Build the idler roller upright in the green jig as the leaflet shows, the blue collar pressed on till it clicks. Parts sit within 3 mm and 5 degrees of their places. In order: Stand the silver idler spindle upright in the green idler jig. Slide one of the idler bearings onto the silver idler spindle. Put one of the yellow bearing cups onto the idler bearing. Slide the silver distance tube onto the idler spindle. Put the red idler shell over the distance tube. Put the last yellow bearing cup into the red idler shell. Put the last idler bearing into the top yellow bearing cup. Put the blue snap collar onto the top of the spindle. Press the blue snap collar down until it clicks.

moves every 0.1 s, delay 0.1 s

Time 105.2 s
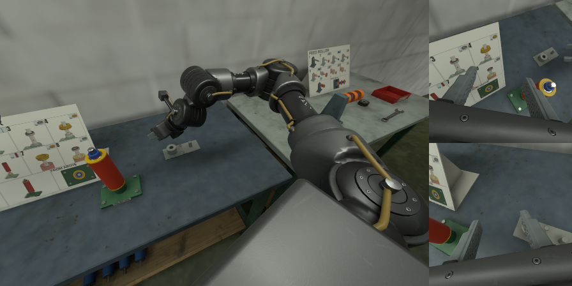C544 R447596364435564541554500584059e544549367 L366554329521566572596499472070e359532223 E461544

L500500500
hold
hold
hold
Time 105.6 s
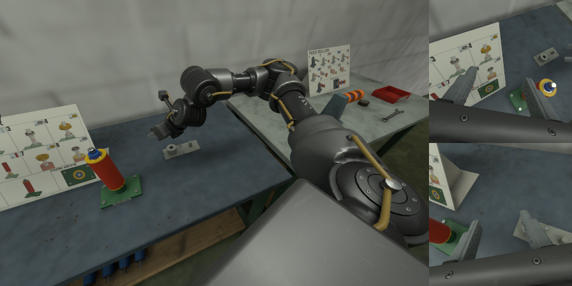C544 R447596364435564541554500584059e544549367 L366554329521566572596500472070e359532223 E461544

hold
hold
hold
hold
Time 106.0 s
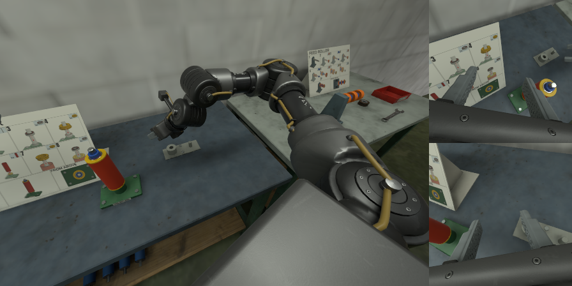C544 R447596364435564541554500584059e544549367 L366554329521566572596500472070e359532223 E461544

done
